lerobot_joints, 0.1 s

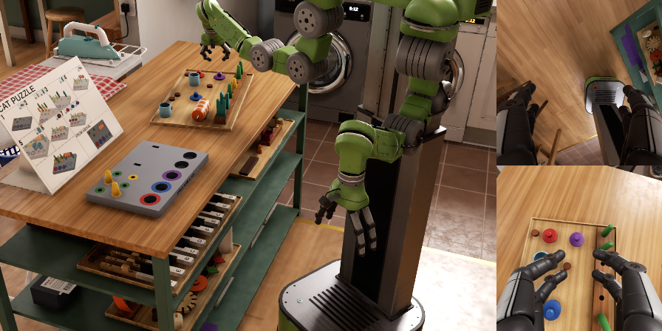R joints 82 11 62 40 119 113 -86, 64 -785 147, -36 -37 -86, -77 63 5, 41, tips 18 -28 147, 18 28 147, -18 28 147, -18 -28 147. L joints 18 -32 93 57 75 -165 147, 424 309 127, 0 0 -100, 0 -100 0, 126, tips 18 74 147, 18 -74 147, -18 -74 147, -18 74 147. Torso joints 732. Base. Camera 1283 1082 1016, -50 -68 -53, -81 59 1
{"right_j1.pos": 81.6, "right_j2.pos": 11.2, "right_j3.pos": 61.7, "right_j4.pos": 39.8, "right_j5.pos": 118.8, "right_j6.pos": 113.0, "right_j7.pos": -85.8, "right_grip.pos": 32, "right_thumb_x.pos": 18.4, "right_thumb_y.pos": -28.2, "right_thumb_z.pos": 146.8, "right_index_x.pos": 18.4, "right_index_y.pos": 28.4, "right_index_z.pos": 146.9, "right_middle_x.pos": -18.4, "right_middle_y.pos": 27.9, "right_middle_z.pos": 146.8, "right_ring_x.pos": -18.4, "right_ring_y.pos": -28.0, "right_ring_z.pos": 147.0, "left_j1.pos": 18.1, "left_j2.pos": -32.2, "left_j3.pos": 93.3, "left_j4.pos": 57.1, "left_j5.pos": 74.9, "left_j6.pos": -164.6, "left_j7.pos": 146.7, "left_grip.pos": 100, "left_thumb_x.pos": 18.4, "left_thumb_y.pos": 74.0, "left_thumb_z.pos": 146.6, "left_index_x.pos": 18.4, "left_index_y.pos": -74.1, "left_index_z.pos": 146.5, "left_middle_x.pos": -18.4, "left_middle_y.pos": -74.1, "left_middle_z.pos": 146.5, "left_ring_x.pos": -18.4, "left_ring_y.pos": 74.1, "left_ring_z.pos": 146.5, "t1.pos": 732.2, "forward.pos": 0.0, "left.pos": 0.0, "turn_left.pos": 0.0}

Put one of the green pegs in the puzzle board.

{"right_j1.pos": 86.4, "right_j2.pos": 14.2, "right_j3.pos": 57.6, "right_j4.pos": 39.5, "right_j5.pos": 119.2, "right_j6.pos": 109.4, "right_j7.pos": -80.9, "right_grip.pos": 32, "right_thumb_x.pos": 18.4, "right_thumb_y.pos": -28.1, "right_thumb_z.pos": 146.8, "right_index_x.pos": 18.4, "right_index_y.pos": 28.3, "right_index_z.pos": 146.9, "right_middle_x.pos": -18.4, "right_middle_y.pos": 28.0, "right_middle_z.pos": 146.8, "right_ring_x.pos": -18.4, "right_ring_y.pos": -28.1, "right_ring_z.pos": 147.0, "left_j1.pos": 18.1, "left_j2.pos": -32.2, "left_j3.pos": 93.3, "left_j4.pos": 57.2, "left_j5.pos": 74.8, "left_j6.pos": -164.6, "left_j7.pos": 146.7, "left_grip.pos": 100, "left_thumb_x.pos": 18.4, "left_thumb_y.pos": 74.0, "left_thumb_z.pos": 146.6, "left_index_x.pos": 18.4, "left_index_y.pos": -74.1, "left_index_z.pos": 146.5, "left_middle_x.pos": -18.4, "left_middle_y.pos": -74.1, "left_middle_z.pos": 146.5, "left_ring_x.pos": -18.4, "left_ring_y.pos": 74.1, "left_ring_z.pos": 146.5, "t1.pos": 732.2, "forward.pos": 0.0, "left.pos": 0.1, "turn_left.pos": 0.0}
